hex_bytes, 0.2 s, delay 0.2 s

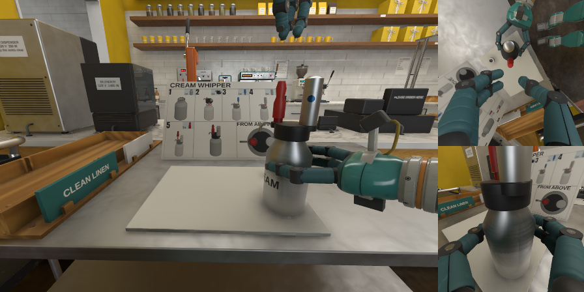R 133 121 302, -60 15 79, 80 0 60, 72, tips 0 -47 145, 12 42 146, -12 42 146. L 106 -104 315, 0 100 0, -61 0 -79, 24, tips 0 21 145, 12 -20 147, -12 -20 147. Base. Head 25 17. Camera 224, 0 29 96, 100 0 0

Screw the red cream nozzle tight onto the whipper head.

7FF7FE7CD80080080041880078E80080089E80080088B7FF800800800800800800CE4800800800800800800800800800800800800800800
